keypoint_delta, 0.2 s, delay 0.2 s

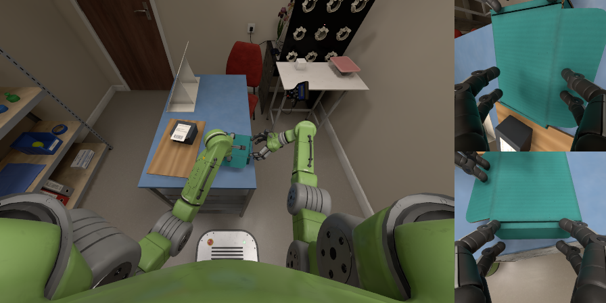R 142 662 446, -71 70 13, 18 -1 98, 81, tips 19 -49 147, 18 48 147, -18 48 146, -18 -47 147. L 6 624 428, 16 84 51, -14 54 -83, 85, tips 19 51 147, 18 -50 147, -18 -50 147, -18 55 146. Base. Head 0 57. Camera 1573, 0 84 54, 100 0 0

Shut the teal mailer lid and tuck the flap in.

R497507499504502503502504495t499503500i500502500m500500500r500500500 L501504508495508476500504503t500508500i500492500m500492500r500511500 B500500500
